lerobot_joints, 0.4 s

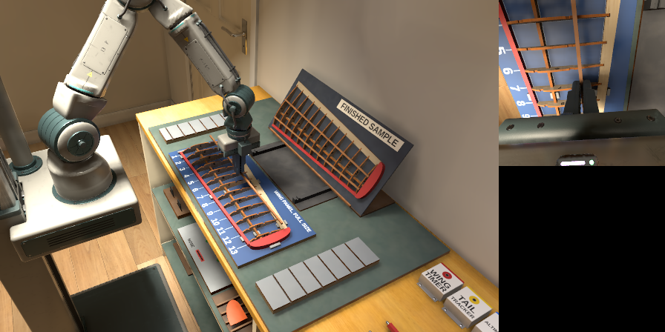R joints -18 33 -40 121 35 38 42, 471 -107 72, 0 1 -100, 100 2 0, 4. Torso joints 540. Base. Camera 66 -926 801, 37 69 -62, 89 -46 2
{"j1.pos": -18.0, "j2.pos": 33.1, "j3.pos": -39.9, "j4.pos": 120.9, "j5.pos": 35.5, "j6.pos": 37.9, "j7.pos": 42.5, "grip.pos": 3, "t1.pos": 540.1, "forward.pos": 0.0, "left.pos": 0.0, "turn_left.pos": 0.0}

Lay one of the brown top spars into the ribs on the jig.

{"j1.pos": -17.7, "j2.pos": 25.9, "j3.pos": -40.3, "j4.pos": 133.6, "j5.pos": 35.0, "j6.pos": 31.0, "j7.pos": 37.6, "grip.pos": 0, "t1.pos": 540.1, "forward.pos": 0.0, "left.pos": 0.0, "turn_left.pos": 0.0}
